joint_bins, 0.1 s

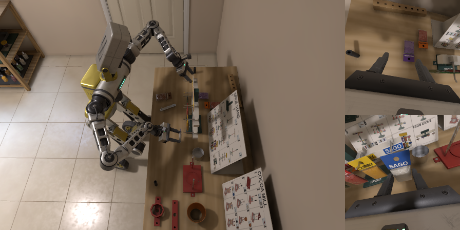R joints 78 56 -98 126 14 -57 -93, 505 -145 91, 83 23 -51, 22 -97 -8, 49. L joints 111 77 -113 128 58 -62 -111, 464 301 136, 64 0 -76, 11 -99 9, 72. Torso joints 281. Base. Camera 720 -801 1402, -19 51 -84, 95 30 -4

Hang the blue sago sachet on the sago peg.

128 126 127 127 126 127 125 111 128 128 128 128 128 128 128 168 128 128 128 128
